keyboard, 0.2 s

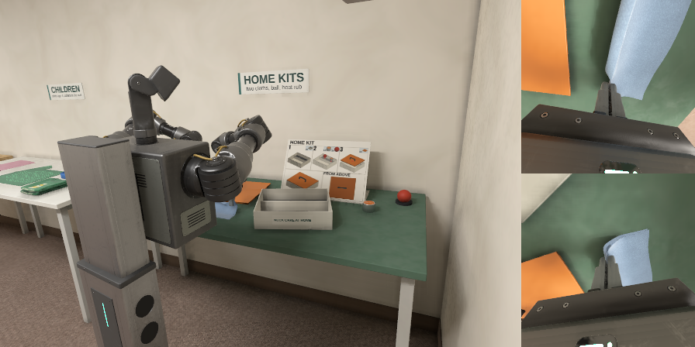R -161 550 1391, -1 100 1, -46 0 -89, 2. L -328 549 1478, 0 100 0, -46 0 -89, 2. Base. Camera 594, -2 29 96, 100 5 0

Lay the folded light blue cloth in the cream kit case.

R> a7 r45 s12 x2 L> a6 r44 s13 x1
